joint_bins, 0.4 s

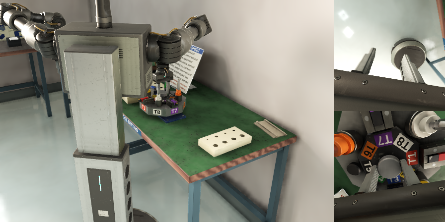R joints 94 20 -119 103 -62 -2 -49, 490 -161 118, 0 0 -100, -65 76 0, 48. L joints 113 58 -121 118 -75 6 -34, 440 399 232, 0 0 -100, -3 -100 0, 58. Torso joints 814. Base. Camera -1268 -469 889, 88 14 -45, 16 -99 0

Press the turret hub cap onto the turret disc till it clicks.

122 127 126 124 131 124 125 88 128 128 128 128 128 128 128 135 128 128 128 128
